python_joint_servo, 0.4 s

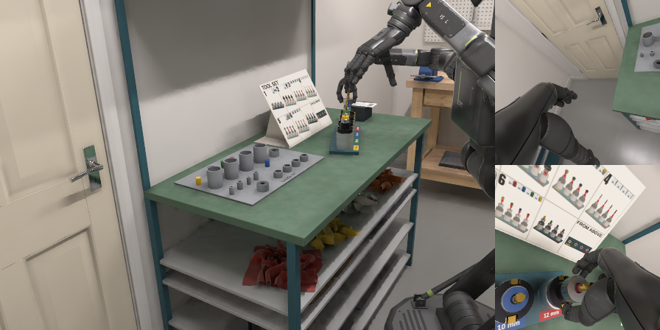R joints 122 97 -118 93 -114 70 -138, 371 -635 155, -8 7 -99, 73 -67 -10, 51, tips 15 14 124, 24 80 126, 6 80 125, -10 40 66, -21 39 59. L joints 124 60 -79 111 86 -105 61, 405 290 423, 0 0 -100, -97 -25 0, 96, tips 15 12 123, 21 -106 124, 4 -106 125, -13 -107 122, -28 -104 102. Torso joints 339. Base. Camera 573 1453 668, 12 -92 -37, -99 -11 -5
right.servo_j([2.135, 1.689, -2.052, 1.618, -1.988, 1.229, -2.410])
right.gripper.move(0.051)
right.move_thumb(0.015, 0.014, 0.124)
right.move_index(0.024, 0.080, 0.126)
right.move_middle(0.006, 0.080, 0.125)
right.move_ring(-0.010, 0.040, 0.066)
right.move_little(-0.021, 0.039, 0.059)
left.servo_j([2.161, 1.056, -1.377, 1.939, 1.499, -1.832, 1.063])
left.gripper.move(0.096)
left.move_thumb(0.015, 0.012, 0.123)
left.move_index(0.021, -0.106, 0.124)
left.move_middle(0.004, -0.106, 0.125)
left.move_ring(-0.013, -0.107, 0.122)
left.move_little(-0.028, -0.104, 0.102)
torso.move(0.339)
base.move(0.000, 0.000, 0.000)

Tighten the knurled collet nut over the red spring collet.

right.servo_j([2.122, 1.715, -2.026, 1.582, -1.872, 1.146, -2.701])
right.move_thumb(0.014, 0.014, 0.124)
right.move_index(0.024, 0.081, 0.126)
right.move_middle(0.006, 0.079, 0.125)
right.move_ring(-0.010, 0.040, 0.065)
right.move_little(-0.021, 0.039, 0.060)
